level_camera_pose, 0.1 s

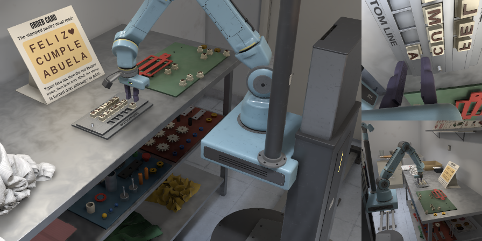R -192 830 1440, -1 100 0, -84 -1 54, 23. Base. Camera 1739, -1 55 84, 100 1 0
R452708610499600500416499554023 B500500500

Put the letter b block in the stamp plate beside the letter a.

R455705615499600500416499554027
